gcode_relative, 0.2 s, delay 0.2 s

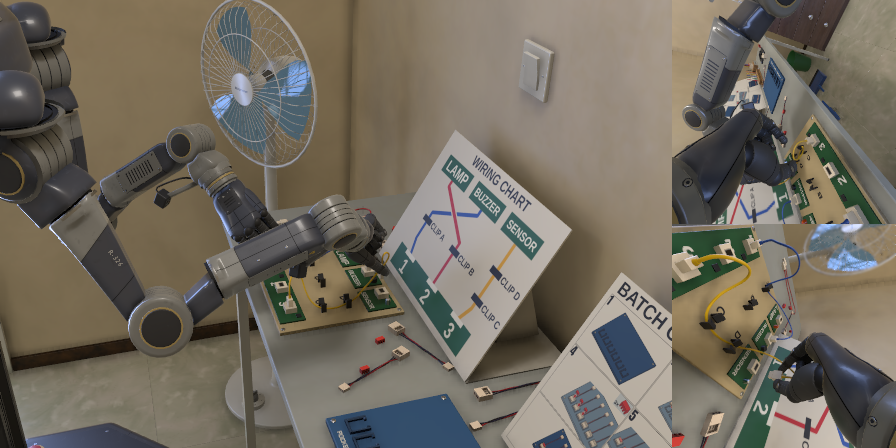R 636 -162 87, 64 0 -77, 1 100 0, 3, tips 14 33 125, 16 59 126, 6 44 65, -10 42 58, -21 41 52. L 437 -111 118, 57 -1 -82, 1 100 0, 18, tips 15 -24 124, 15 -70 126, 6 -43 74, -10 -40 64, -22 -39 59. Base. Camera 210 -1248 814, 26 84 -48, 96 -30 1

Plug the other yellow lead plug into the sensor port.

T1 G91 G1 X2.3 Y0.8 Z-12.7 A0.0 B0.0 C0.0 S0.0
T2 G91 G1 X29.7 Y29.4 Z3.1
